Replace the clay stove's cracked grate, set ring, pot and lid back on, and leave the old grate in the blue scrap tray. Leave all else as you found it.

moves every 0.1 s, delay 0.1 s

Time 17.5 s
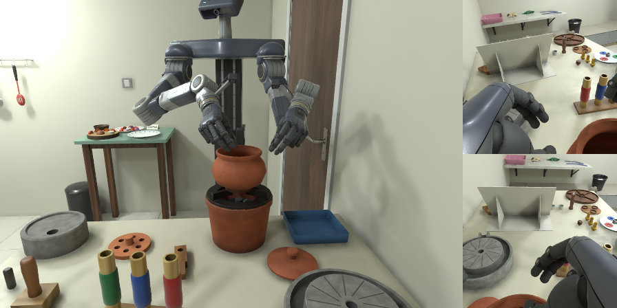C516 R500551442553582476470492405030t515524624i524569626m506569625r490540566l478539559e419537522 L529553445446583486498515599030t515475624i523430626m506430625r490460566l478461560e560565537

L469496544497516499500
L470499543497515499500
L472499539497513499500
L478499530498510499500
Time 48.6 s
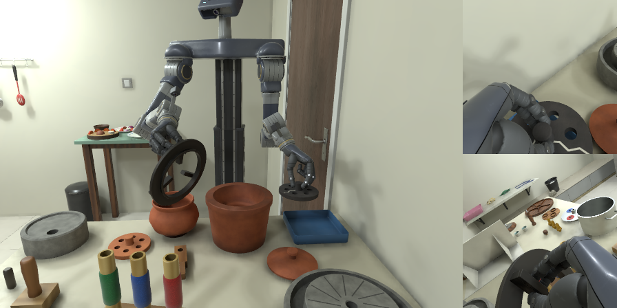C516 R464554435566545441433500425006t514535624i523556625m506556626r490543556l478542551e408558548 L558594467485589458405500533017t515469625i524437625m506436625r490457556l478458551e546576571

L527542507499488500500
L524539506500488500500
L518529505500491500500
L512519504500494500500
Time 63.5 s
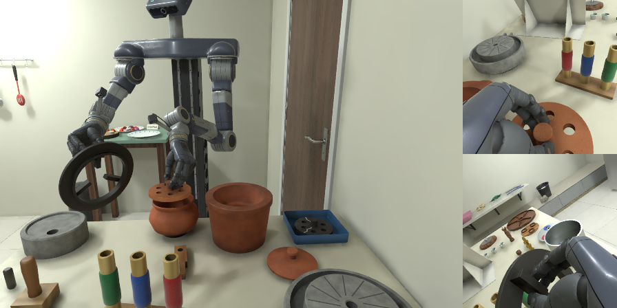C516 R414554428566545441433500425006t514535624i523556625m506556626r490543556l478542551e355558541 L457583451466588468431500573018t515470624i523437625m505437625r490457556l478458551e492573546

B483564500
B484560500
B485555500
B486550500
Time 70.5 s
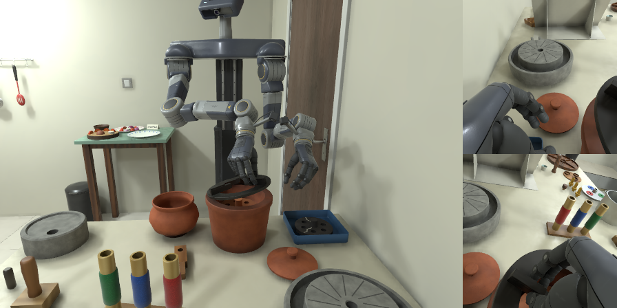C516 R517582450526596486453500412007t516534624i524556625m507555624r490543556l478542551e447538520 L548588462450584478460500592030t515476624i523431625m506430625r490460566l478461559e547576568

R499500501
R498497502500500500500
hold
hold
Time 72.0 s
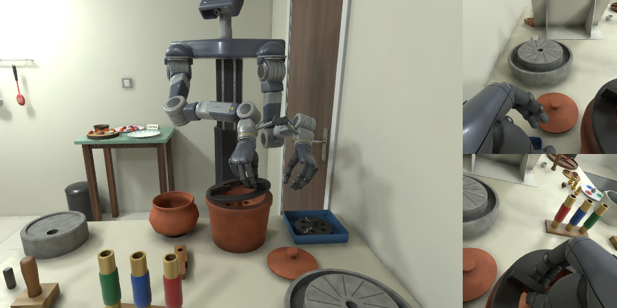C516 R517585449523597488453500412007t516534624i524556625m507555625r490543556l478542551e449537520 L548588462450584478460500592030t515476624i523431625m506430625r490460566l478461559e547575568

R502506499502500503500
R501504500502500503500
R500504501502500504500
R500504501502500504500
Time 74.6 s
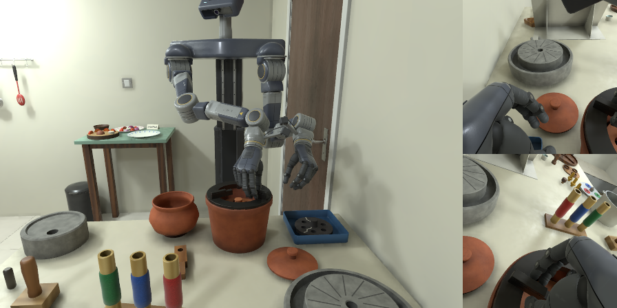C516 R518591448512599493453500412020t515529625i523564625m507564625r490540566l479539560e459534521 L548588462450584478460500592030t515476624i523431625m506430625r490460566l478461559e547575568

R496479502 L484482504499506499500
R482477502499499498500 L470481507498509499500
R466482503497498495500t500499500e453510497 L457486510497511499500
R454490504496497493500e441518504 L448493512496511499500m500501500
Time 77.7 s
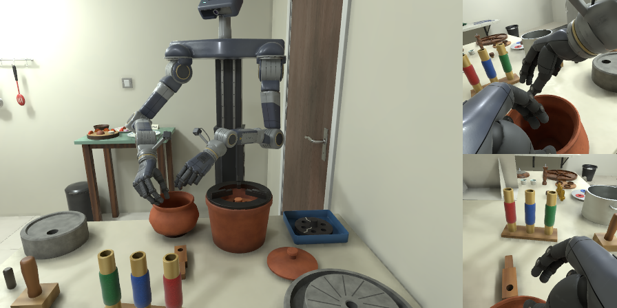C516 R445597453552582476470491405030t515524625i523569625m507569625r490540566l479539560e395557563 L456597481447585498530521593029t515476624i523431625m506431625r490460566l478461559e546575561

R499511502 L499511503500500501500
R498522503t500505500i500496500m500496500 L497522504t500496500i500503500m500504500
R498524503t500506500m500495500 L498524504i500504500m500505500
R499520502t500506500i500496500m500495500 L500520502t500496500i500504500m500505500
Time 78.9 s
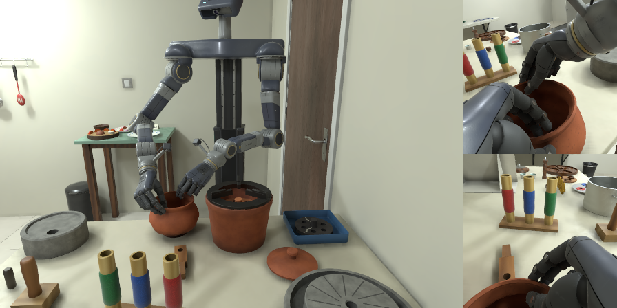C516 R444608453552582476470491405006t515535625i524558626m506554626r490540566l479539560e398559564 L455608482447585498530521593015t515475624i523444626m506446625r490460566l478461559e546575563

Rt501517494i499493497m500496496r500500497l500500497 Lt500497500i500501500m500501500
Rt502521492i498491496m500494496 Lt500491499i500502499m500502499r500500499
Rt502518493r500500497l501500497 Lt501485497i499505498m499505497r500500497l501500498
Rt501515495i498491497r500500497l501501498 Lt502482494i498508496m499508495
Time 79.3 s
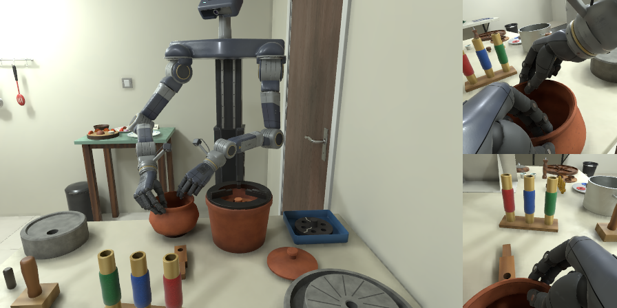C516 R444608453552582476470491405002t516538624i524558625m506553624r490540563l479539557e398559564 L455608482447585498529521593007t515470624i523448625m506448625r490460565l478461559e546575563

Rt501512496i499492498m499496498l501501498 Lm499508495r500500497l501500497
Rr500500497l500500498 Lt502484495i498507497m499510495r500500497
R500498501i499492497l500500498 L501498501t502485496i499507498l500500498
R500493501m500496498r500501497l500500498 L501493501m500509496r500500497l500500498
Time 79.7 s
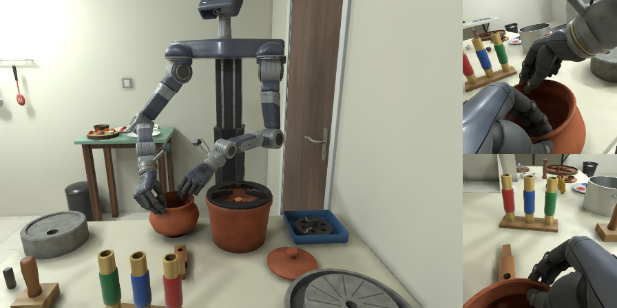C516 R444608453552582476470491405002t516538624i524558626m506553624r490540560l479540554e398559564 L455608482447585498530521593003t515467623i522450624m505449625r490460561l479461556e546575563

R501488501 L501488500l500499498
R501485500t501513495i498491496m500495497l500501498 L501486501r500499497l500499498
R500487501t501515494i498490496m500494497r500501499 L501487502
R501491502t501517493i498489496m500493496 L501492502l500499498
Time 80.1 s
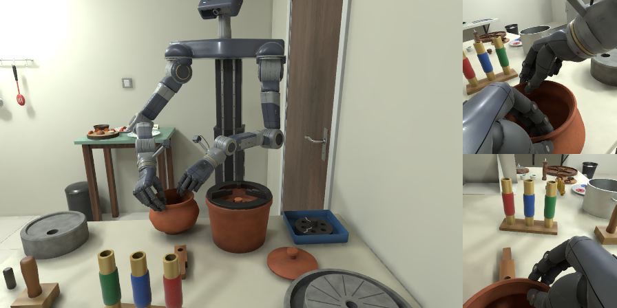C516 R444604453552582476470492405002t516538624i524558625m506553625r490541557l479541552e397559564 L455604481447585498529521593003t514467624i523450625m506449625r490459558l479460553e546575563

Rr499501499l500501499 Lt502484495r499499498
R501498501t501517494r499501499 L501497501
hold
R501496501 L502496501r500498499l500499499
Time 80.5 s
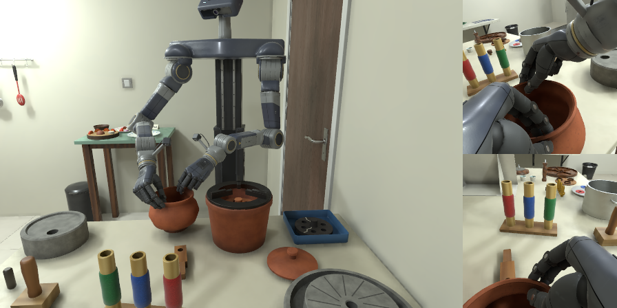C516 R444603453552582476470492405002t516538624i524558625m507553625r490542556l478542551e397558564 L455603482447585498529521593003t514467624i523450625m506449625r490458556l478459552e546575563

R502486501e495495496 L503487501
R504475501 L504476501
R506463500 L506464501
R507456500500499500500 L508456500
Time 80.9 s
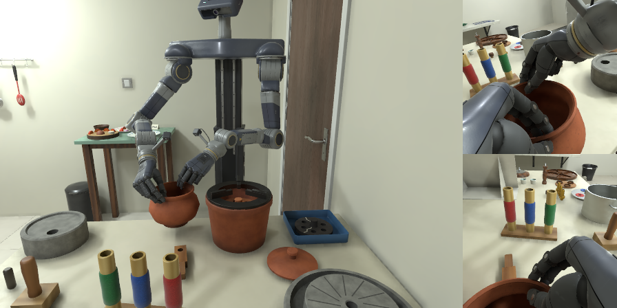C516 R445596453552582476470492405002t516538624i524558625m507553625r490542556l478542551e396557564 L456596481447585498529521593003t514467624i523450625m506449625r490457555l478458551e546575562

R508451500e489485486 L508452500501500500500
R508451499e489483484 L508451500
R510451499e491483482 L509451499501499500500
R512452499e494482479 L512453499
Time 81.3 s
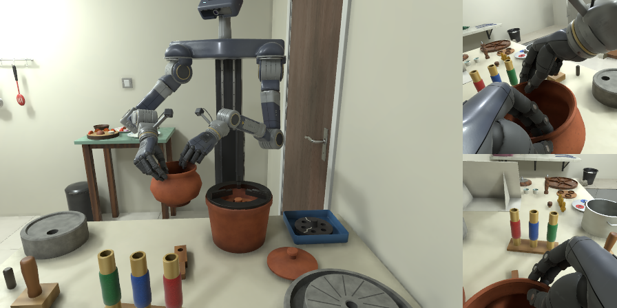C516 R448576452553582477470492405002t516538624i524558625m507553625r490542556l478542551e392552559 L459576481446584498529521594003t514467624i523450625m506449625r490457555l478458551e545574557

R520456497500499501500e498481474 L520457498
R529462495e504482470 L529462496500500501500
R539472494e512486468 L538473494t503484495
R545482492e518489468 L544483493
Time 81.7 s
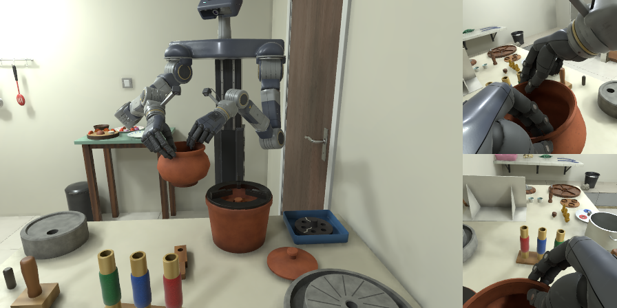C516 R458559450552582477471492405002t516538624i524558626m507553625r490542556l478542551e391544548 L468559479446584497528521594003t514467624i523450625m506449625r490457555l478458551e545572550

R547491492500499500500e523492469 L547491492
R547496492e526494471 L548496492501499500500
R547498492e528493472 L548498492
R547498492e530492473 L547499492
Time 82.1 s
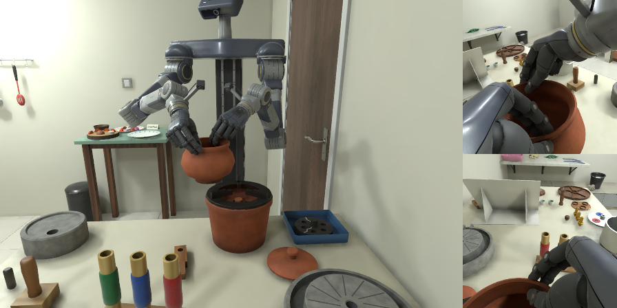C516 R478556446552582478472492404002t516538624i524558626m507553625r490542556l478542551e401541535 L489556475446584497527520594003t515467624i523450625m506449625r490457555l478458551e549572552

R545498492499499500500e531491476 L545499492
R542497493e530491479 L542499493
R532497495m499494497r500501500 L533498495
R521498497 L522498497
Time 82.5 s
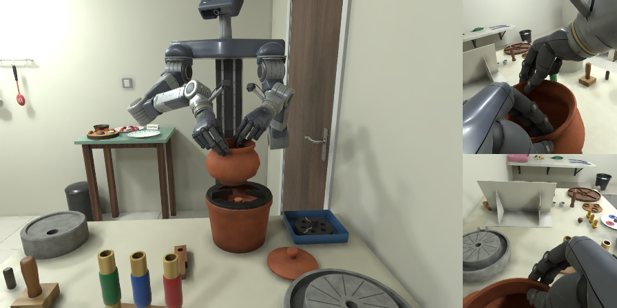C516 R498556442553582478473492404002t516538624i524558626m507553625r490542556l478542551e414537525 L508556471445584497527520594003t515467624i523450625m506449625r490457555l478458551e552572553

R509498500 L510498499
L502498501500499500500
R498498502
hold
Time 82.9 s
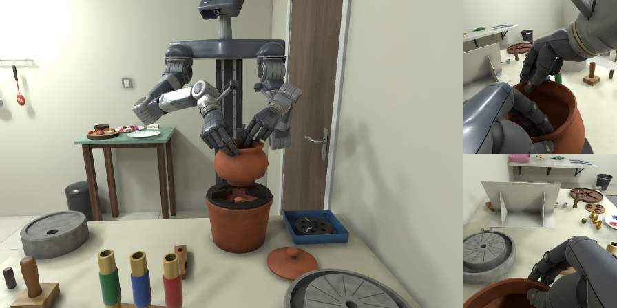C516 R502556442552582478473492404002t516539624i524558626m506553625r490543556l478542551e418536522 L512556470445584497526520594003t515467624i523450625m506449625r490457555l478458551e553572552

hold
hold
R498498502 L499499502
hold
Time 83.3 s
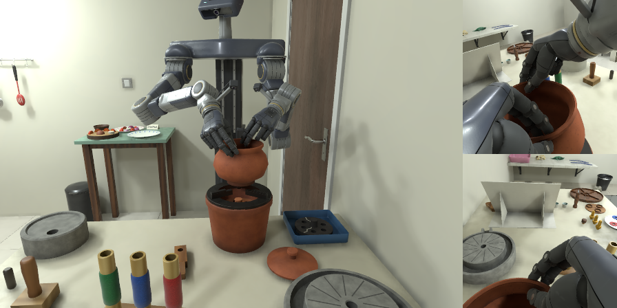C516 R502556442553582478473492404002t516539624i524558626m506553625r490543556l478542551e418536522 L512556470445584497526520594003t515467624i523450625m506449625r490457555l478458551e553572552

L499498503t504484494i498507497
hold
hold
Ri498488495
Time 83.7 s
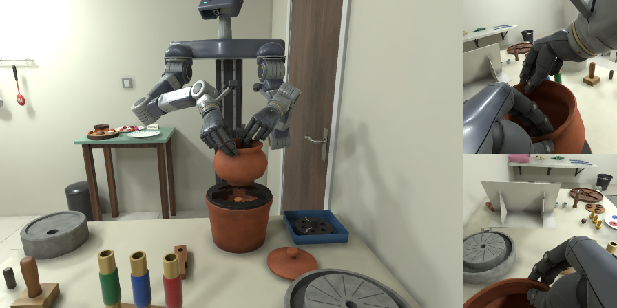C516 R501556442553582478473492404002t516539624i524558626m506553625r490543556l478542551e418536523 L511556471445584497526521594002t515467623i523450625m506449625r490457555l478458551e553572553

R498501501500500501500 L500502501
R498507501 L499508501
R498511501499500501500 L498512501500500501500
R498510501499500501500 L498511502
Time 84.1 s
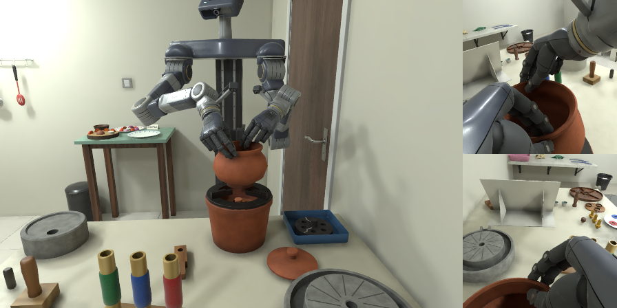C516 R501559442552583478473492404002t516538624i525558625m506553625r490543556l478542551e418537523 L511559470445583497526521594003t515467623i523450625m506449625r490457555l478458551e552573554

R499507501500500501500t500509497i498494498m500497499 L499508502500500501500t502492498i499503499m500505498
Rt500501500i500501500m500500501 Lt500501500i500501500m500501500
R499499502t500499500i500502500m500502500 Lt500502500i500499500m500498500
Rt500497500i500502500m500503499 Lt500503500i500498500m500497500
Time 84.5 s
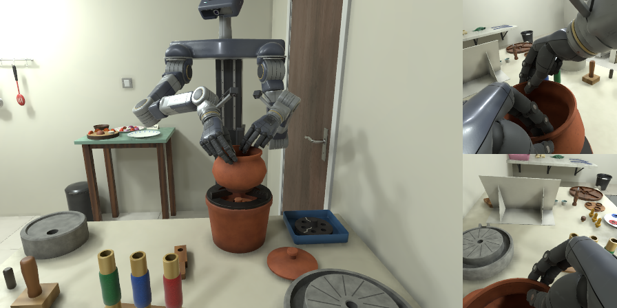C516 R501561441551583478473491404004t516537625i524559626m506554626r490543556l478542551e419538524 L511562470444583497526521594005t515469624i524449625m506448626r490457555l478458551e551574557

Rt500496500i500503500m500504499 Lt500503500i500495500m500496499
Rt500495500i500505500m500508500r500499502l500499501 Lt500504500i500490500m500491499r500501502l500501501
Rt499496500i500503500r500498504l501497503 Lt500501501i500489500m500491500r500504504l501503503
Ri499500500r500499503l500499504 Lt500498500i500493500r500501505l501502506
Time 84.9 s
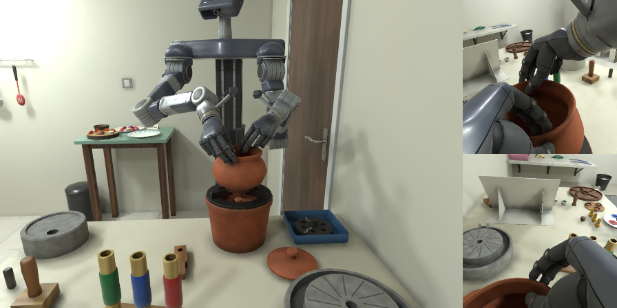C516 R500561442551583478473491404014t516533625i525563626m506560625r490542557l478541551e419538524 L511562471444583497526521594016t515473624i524442625m506441625r490458557l478458551e551574557

Rm500501500r500499506l500499503 Lt500496500r500501503l501501504
Rl500501504 Lt500497500r500499505l500500502
Rr500499505l501499504 Ll500500502
Rr500500502l501499504
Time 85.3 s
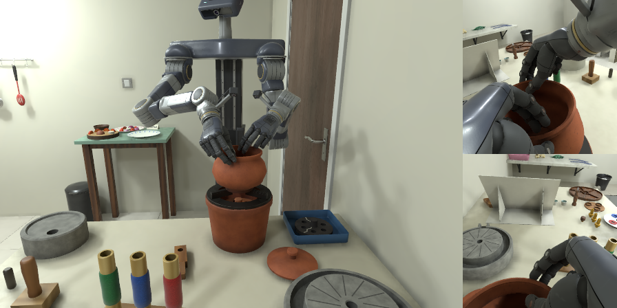C516 R500561442551583478473491404017t515531624i524563626m506563625r490541564l478540556e419539524 L511562471444583497526521594017t515469624i524437625m506437625r490459562l478460556e551574557

Rr500500502 Lr500500502
Ll500500502
hold
R500494501t500493500i500507500m500507500 L500493501t500509500i500491500m500491500r500501501
R500484501e499490495 L500482501t500516500i500484500m500485500
R496475497m500505500e497484492 L504476494500498500500l501501501e510493479
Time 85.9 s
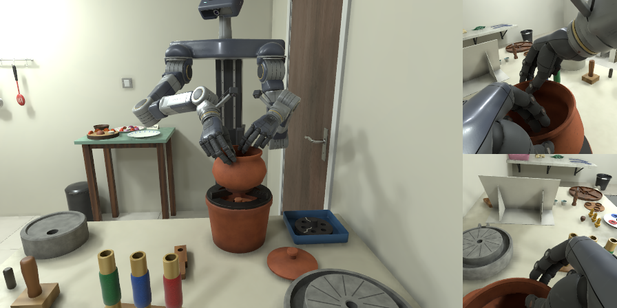C516 R500561442551583478473491404019t515530625i524564626m506564625r490540566l479539559e419538523 L511561471444583497526521594021t515471624i524435625m506435626r490459565l478460559e551574556

R487471489501500500500 L513478482501493500500
R478475480502500500500 L521485471503489501500
R471481472502501499500 L526493463503486501500m500499500
R467485468503501499500 L529498459503485501500
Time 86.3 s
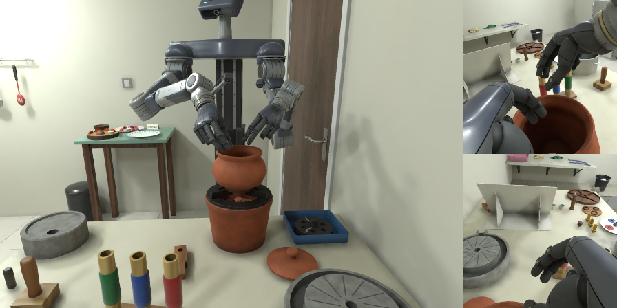C516 R495550437551584479473493404030t515524624i524569626m506569625r490540566l479539559e417531520 L516552463444582494517519597048t515485624i524421625m506422625r490460566l479461560e556570546

R465486467 L530500459503484501500
R466486469502500499500e500480492 L528505461503483501500
R469487471502501499500 L526513463503483501500
R474489477502501500500 L523523468503482501500
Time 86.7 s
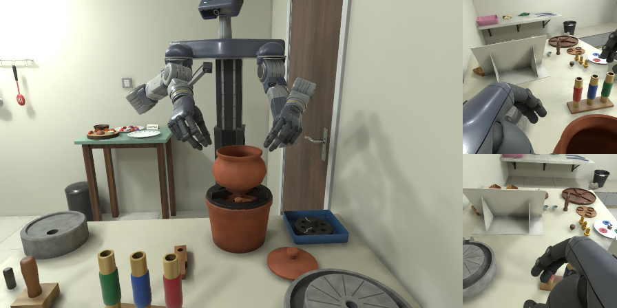C516 R481544422552584483472497404030t515524624i524569626m506569625r490540566l479539559e416524518 L529553444445582485494514599048t515485624i524421625m506422625r490460566l479461560e558566538

R482492484 L519533474503482501500
R489495491 L514541480503482501500
L511547486503483500500
L508550490502484500500
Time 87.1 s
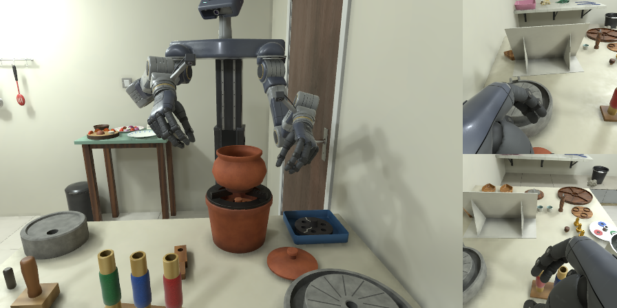C516 R473541414552584484472499404030t515524624i524569626m506569625r490540566l479539559e418519515 L538566431448582475468508594049t515485624i524421625m506422625r490460566l479461560e556566538

R500499502 L507551491502484500500
L506551491503484501500
L506551490503484501500
L506550491503485500500
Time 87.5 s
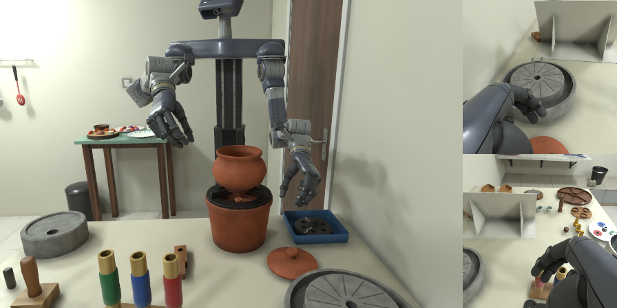C516 R473541414552584484472499404030t515524624i524569626m506569625r490540566l479539559e418519515 L542588426454583468447504584049t515485624i524421625m506422625r490460566l479461560e552568542

L505547492502488500500
L504539495501491500500
L502528499
L500515501500499500500
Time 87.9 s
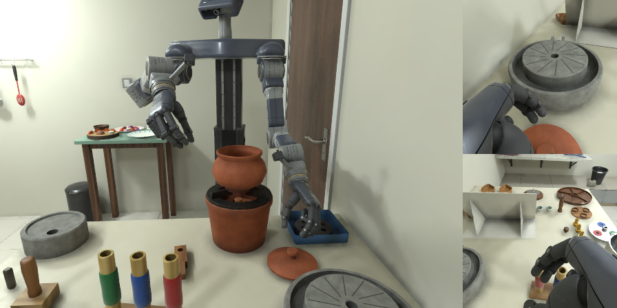C516 R473541413552584484472499404030t515524624i524569626m506569625r490540566l479539559e418519515 L544608422460584463432500573049t515485624i524421625m506422625r490460566l479461560e549568540

L500505502
L500500501
hold
hold
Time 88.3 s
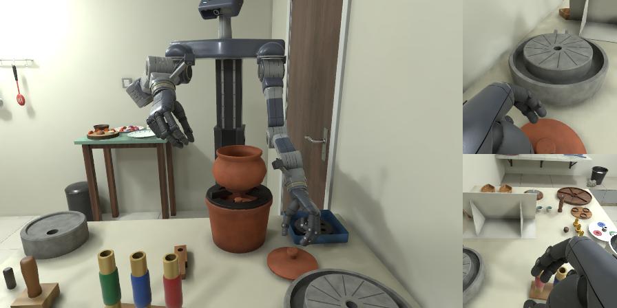C516 R473541414552584484472499404030t515524624i524569626m506569625r490540566l479539559e418519515 L544613422460584462431500573049t515485624i524421625m506422625r490460566l479461560e549568540

hold
L499507501
L499515502
L499519502e502498496
L499520502t500495500i500504500m500505499e502497495
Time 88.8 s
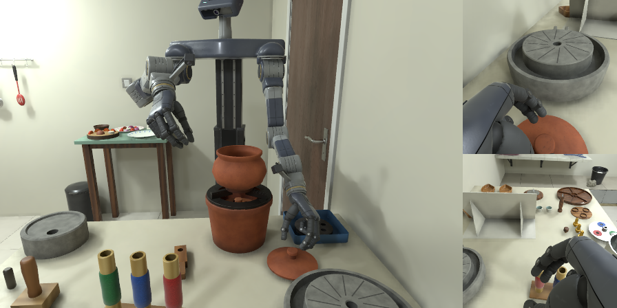C516 R473541414552584484472499404030t515524624i524569626m506569625r490540566l479539559e418519515 L544617422460584462431500573049t515485624i524421625m506422625r490460566l479461560e549568540

L500518502m500505499e500497494
L499514502t500495500i500505500m500505500e499498495
L499507501t500496500i500504500m500504500
Lt500496500i500504500m500504500
